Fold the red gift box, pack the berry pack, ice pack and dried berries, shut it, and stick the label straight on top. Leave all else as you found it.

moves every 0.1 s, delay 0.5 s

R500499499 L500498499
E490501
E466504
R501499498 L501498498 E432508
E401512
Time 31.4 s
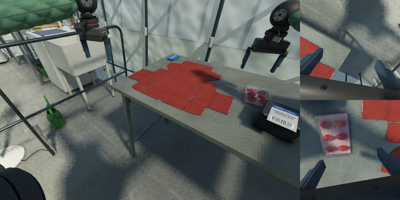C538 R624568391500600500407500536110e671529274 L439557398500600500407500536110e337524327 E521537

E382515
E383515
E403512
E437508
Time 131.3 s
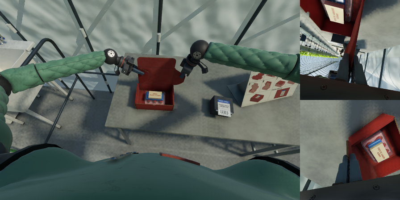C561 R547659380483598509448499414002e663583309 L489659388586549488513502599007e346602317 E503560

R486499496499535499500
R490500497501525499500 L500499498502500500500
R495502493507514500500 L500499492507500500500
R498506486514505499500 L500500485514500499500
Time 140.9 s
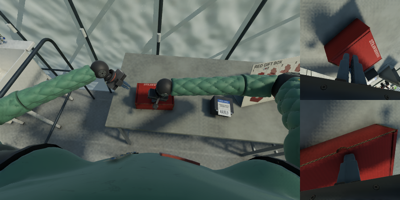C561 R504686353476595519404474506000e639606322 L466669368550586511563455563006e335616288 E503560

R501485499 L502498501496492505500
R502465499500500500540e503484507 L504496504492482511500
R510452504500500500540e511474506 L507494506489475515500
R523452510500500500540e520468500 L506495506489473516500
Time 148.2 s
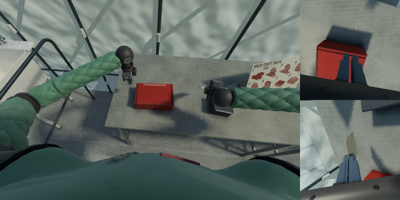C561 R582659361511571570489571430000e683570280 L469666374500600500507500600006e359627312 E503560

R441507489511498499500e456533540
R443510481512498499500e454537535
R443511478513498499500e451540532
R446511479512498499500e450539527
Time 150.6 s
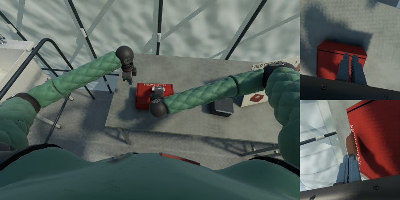C561 R512667362505553585497585447000e628603332 L469666374501600500507500600006e360627311 E503560

R499512492 L544506502500499499500
R499512493 L544506502
R499513494 L543511502501499500500
R500511496 L537516501
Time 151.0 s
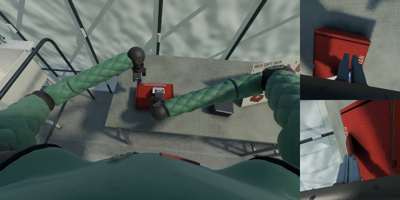C561 R512673360504553585498585447000e629605330 L485668375500600500506500600006e372632317 E503560

R500508497 L524522500
R500506498 L512526499
L502522500
L500517499500500499500
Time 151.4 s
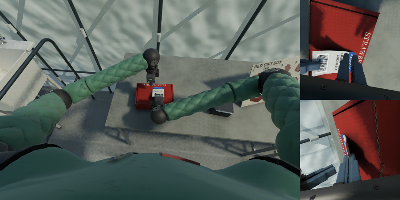C561 R512678358504553585498585447000e627608329 L503672376500600499505500600006e388637324 E503560

L499511499
R499499499500500500517 L499507499
L499503499
hold
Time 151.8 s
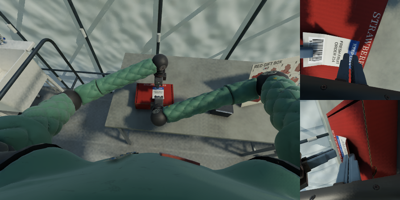C561 R512682357504553585498585447000e626611328 L512682377500600500504500600006e398641325 E503560

hold
hold
hold
hold
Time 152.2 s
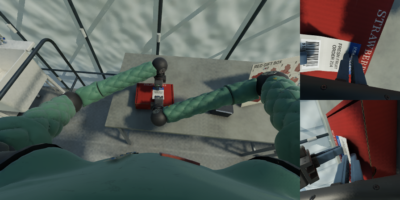C561 R512682357504553585498585447016e627611328 L512686377500600500504500600006e398642323 E503560

hold
R498498499
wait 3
R499494491e499498502
R499488482e499498502
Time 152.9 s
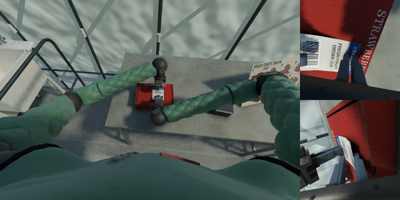C561 R512682357504553585498585447017e626611328 L512686377500600500504500600006e398642323 E503560

R498484475
R501482473
R511480477497500500500
R525479486494500500500e529479492 L499500499
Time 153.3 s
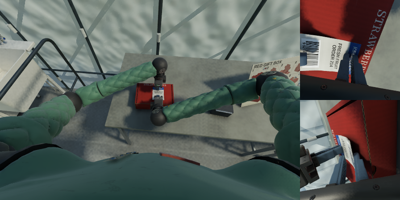C561 R512682357504553585498585447017e626611328 L512686377500600500504500600006e398642323 E503560

R539480500491500500500e544465487 L499495497
R548482510489500500500e555456480 L499490492
R553483515488501501500e558451474 L499492479
R553483514488501501500e554450471 L499498469
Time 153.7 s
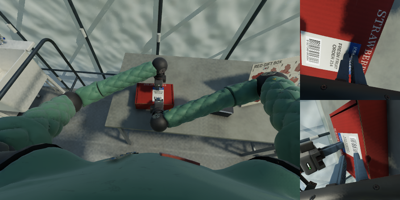C561 R512675347503553585498585447017e626612328 L512686377500600500504500600006e398642323 E503560

R548485513488500500500e548454470 L498505475
R543486512489500500500e539459471 L498507490
R535488511492500500500e530466476 L498506499
R525491508494500500540 L499501500
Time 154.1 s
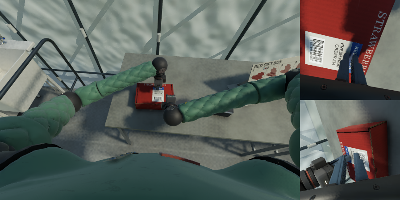C561 R529668348503565576498576435017e643600322 L512684375500600500504500600006e398642323 E503560

R512496504497500500540 L498492498
R504497501499500500540 L498486493
R499499499500500500531 L498488480
L498497469
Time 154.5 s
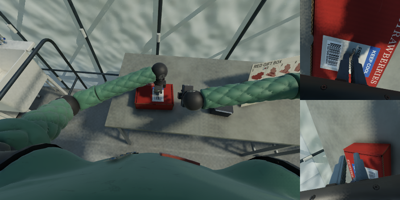C561 R549662354503576565497565424017e663581309 L511687368500600500504500600006e395645320 E503560

L498507476
L499512490
L499510498
L499502500
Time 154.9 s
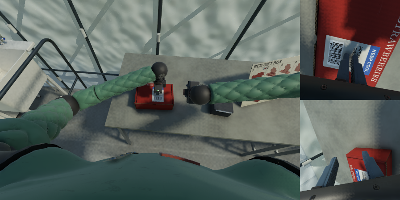C561 R554661356502579562497562421057e668575304 L511683366500600500504500600006e394644320 E503560

L498485500
L494469501500500500540
L482459503500500500540
L468458507500500500540e472470517
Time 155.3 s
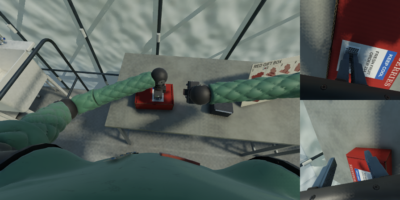C561 R554660356502578562496562422060e669575304 L511687358500600500504500600006e393646316 E503560

L457466509500500500540e461465514
L452472511500500500522
L453477511
L457478511
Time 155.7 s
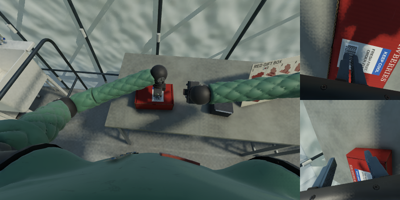C561 R554661356502579562496562422060e668575304 L509679358500600500504500600007e392645317 E503560

L466483508
L475488505
L486493503
hold
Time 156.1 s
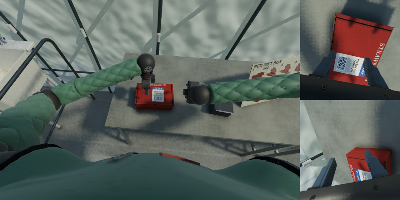C561 R554661356503579562496562422060e669575304 L492666363500600500504500600060e377633321 E503560

hold
hold
hold
hold
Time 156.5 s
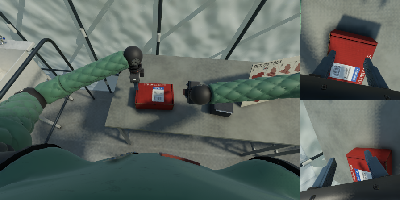C561 R554660356502579562496562422060e669575304 L479659366500600500504500600060e365627318 E503560

hold
L500499499
hold
hold
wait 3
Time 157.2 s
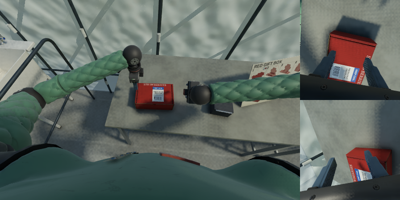C561 R554661356502579562496562422060e669575304 L479659367500600500504500600060e365626318 E503560

hold
hold
hold
hold
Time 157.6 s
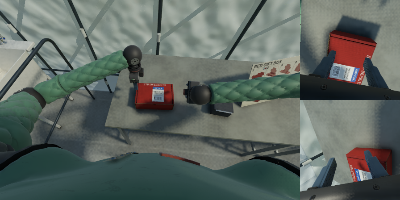C561 R554661356502579562496562422060e669575304 L479659367500600500504500600060e365626318 E503560

hold
hold
hold
hold
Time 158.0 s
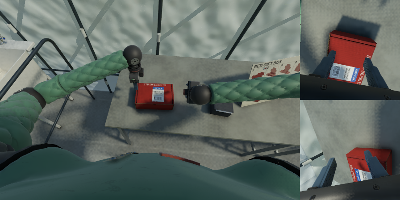C561 R554661356502579562496562422060e669575304 L479659367500600500504500600060e365626318 E503560

done
